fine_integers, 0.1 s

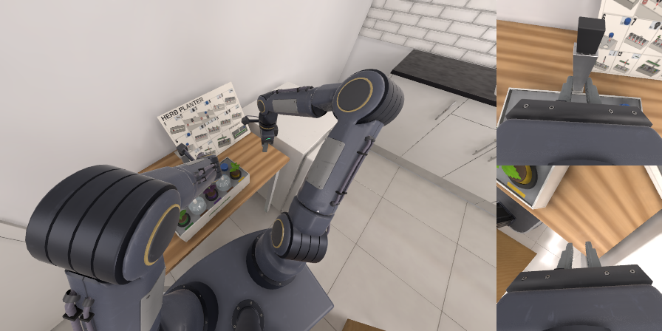R 442 -361 152, 0 0 -100, 88 -47 0, 24. L 481 -31 164, 68 21 -70, 30 -95 0, 23. Base. Camera 36 -39 710, 51 -30 -81, -50 -86 0
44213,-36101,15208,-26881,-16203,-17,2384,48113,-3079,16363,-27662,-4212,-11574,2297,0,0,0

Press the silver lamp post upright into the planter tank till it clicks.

44202,-36114,15208,-26882,-16204,-12,2384,47963,-3030,15799,-27706,-4211,-11438,1283,-2,-4,0
